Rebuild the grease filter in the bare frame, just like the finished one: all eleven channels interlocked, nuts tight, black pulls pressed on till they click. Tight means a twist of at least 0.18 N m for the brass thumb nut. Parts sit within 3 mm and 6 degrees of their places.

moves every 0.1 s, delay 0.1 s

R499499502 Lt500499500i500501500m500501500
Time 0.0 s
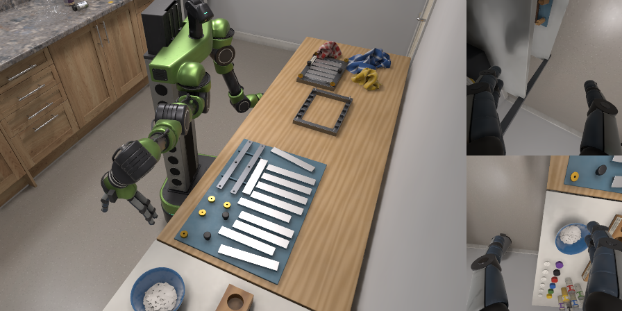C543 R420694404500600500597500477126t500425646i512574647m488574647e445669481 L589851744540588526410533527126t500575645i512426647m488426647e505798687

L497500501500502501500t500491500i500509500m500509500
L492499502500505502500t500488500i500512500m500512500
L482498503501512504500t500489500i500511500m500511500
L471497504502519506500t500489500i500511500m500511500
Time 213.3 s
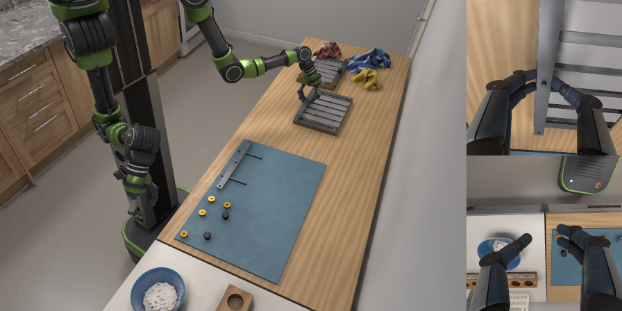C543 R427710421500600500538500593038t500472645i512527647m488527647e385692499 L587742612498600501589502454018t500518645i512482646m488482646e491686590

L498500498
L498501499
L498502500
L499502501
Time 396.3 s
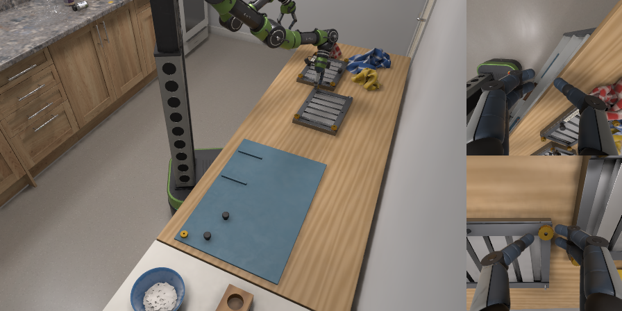C543 R604738643500600501537499593032t500475645i512525646m488525647e536661620 L576719770500600499600500503030t500524645i512477646m488477647e492687718

R516474455504486501500
R521479440506492502500
R523485430507497502500
R523490424507500501500
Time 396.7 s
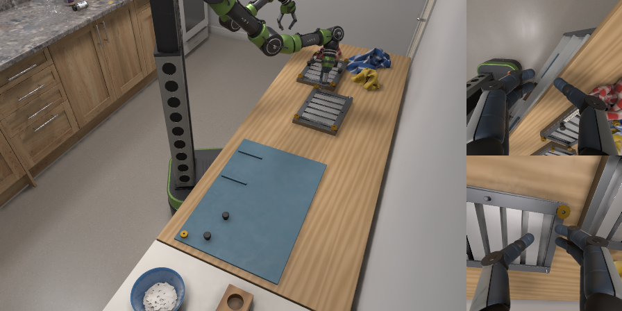C543 R609731630498600506523495597032t500475645i512525646m488525647e533666613 L575719770500600499600500503030t500524645i512477646m488477647e492687718

R521494420507501501500
R517496419507501500500
R513497417506502500500
R509497417506502499500
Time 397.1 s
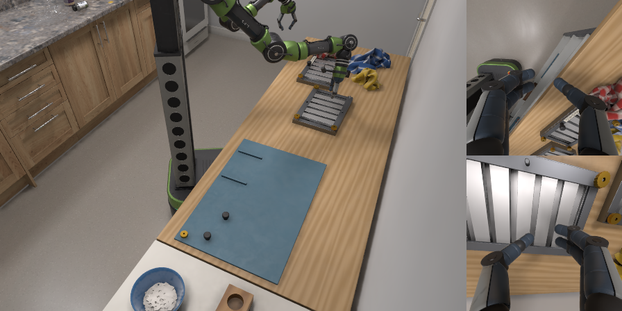C543 R616729606497599514524487596032t500475645i512525646m488525647e536667601 L576719770500600499600500503030t500524645i512477646m488477647e492687718

R506498416505501499500
R502498416505501499500
R499498416505501499500
R495498417504501498500
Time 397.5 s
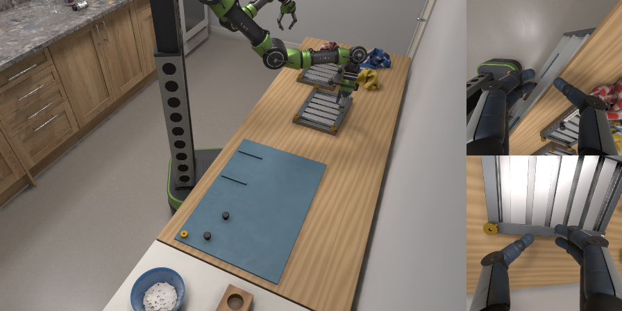C543 R618729580498598520525481595032t500475645i512525646m488525647e537668588 L576719769500600499600500503030t500524645i512477646m488477647e492687718

R491498417504501498500
R487499418503501497500
R484499418503501497500
R480499419502501497500
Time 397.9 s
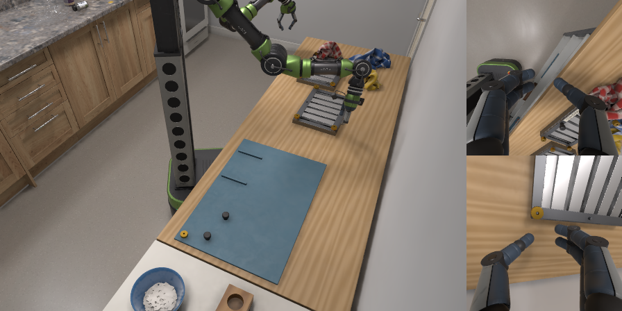C543 R616728555500597525525476594032t500475645i512525646m488525647e536668576 L576719769500600499600500503030t500524645i512477646m488477647e492687718

R477499420
R474499421501501497500
R470500423
R467499424501501497500
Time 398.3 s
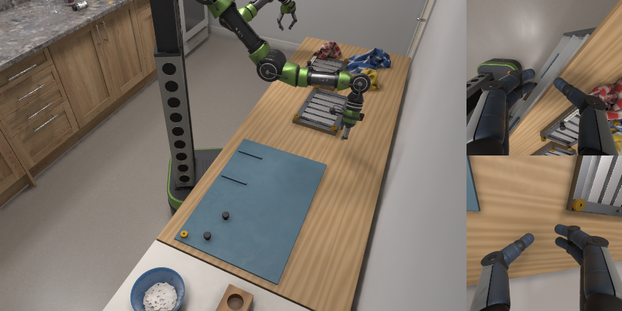C543 R609728527503596527526473593032t500475645i512525646m488525647e531668562 L576719769500600499600500503030t500524645i512477646m488477647e492687718

R464500425500501497500
R461499427
R458499429499501498500
R455499431499501498500
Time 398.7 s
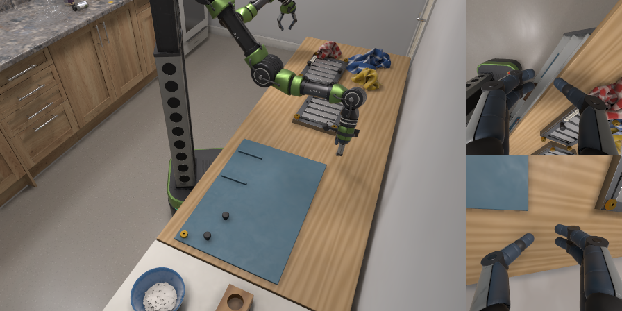C543 R599728506506596527526472593032t500475645i512525646m488525647e528668555 L576719769500600499600500503030t500524645i512477646m488477647e492687718

R452500432498502498500
R449500434498502498500
R447500436497501498500
R444500439497501498500
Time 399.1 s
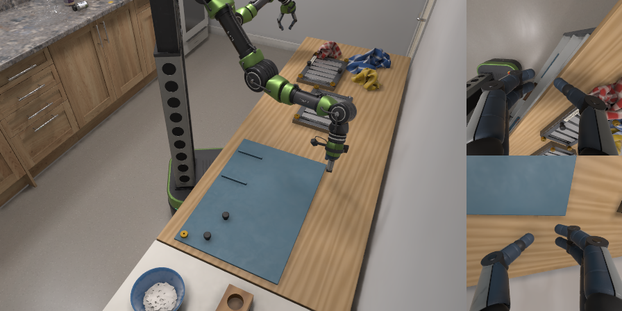C543 R585729485508596526527473592032t500475645i512525646m488525647e521668546 L576719769500600500600500503030t500524645i512477646m488477647e492687718

R442500441497501498500
R440500443497502499500
R438500446497502499500
R436499449496502500500
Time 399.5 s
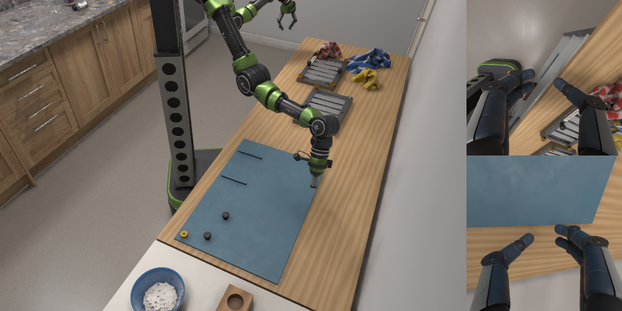C543 R567729466510597524527474593032t500475645i512525646m488525647e514668538 L575719769500600500600500503030t500524645i512477646m488477647e492686718

R434499451496501500500
R432499453495501500500
R430500455496501500500
R428500459495502500500
